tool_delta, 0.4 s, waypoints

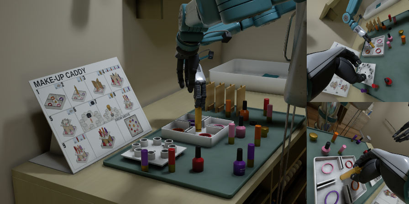R 144 437 1454, 0 100 0, 12 0 -99, 18, tips 15 29 125, 24 62 126, 6 62 126. L 88 304 1181, 0 100 0, 21 0 -98, 35, tips 15 -22 124, 24 -72 125, 6 -72 125. Base. Camera 562, -1 28 96, 100 2 0

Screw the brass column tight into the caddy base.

R499499501501500534483t501514496i499492498m500495498 L500500500500500500501t500500500i500500500m500500500 B500500500
